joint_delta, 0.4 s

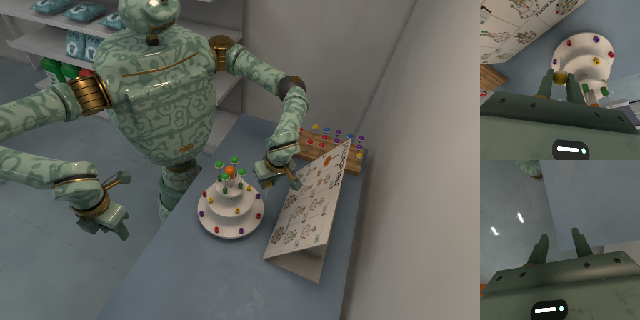R joints 129 61 -122 109 137 -101 130, 429 -328 282, -1 1 -100, 84 54 0, 45. L joints 88 20 -80 76 136 -130 -92, 503 113 220, -18 3 -98, -25 -97 2, 26. Torso joints 399. Base. Camera 856 -257 892, -54 39 -74, 58 81 1

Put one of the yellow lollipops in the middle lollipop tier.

L525384484449516518552497 B500500500
